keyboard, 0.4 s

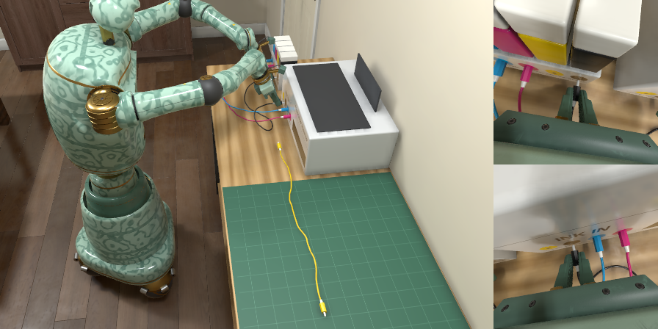R 120 1037 1433, 48 88 6, 13 0 -99, 12. L 97 1038 1612, 50 86 7, 13 0 -99, 12. Base. Camera 1935, 0 69 72, 100 0 0

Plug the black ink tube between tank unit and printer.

R> d20 w2 l1 x12 L> d20 r1 w2 x12
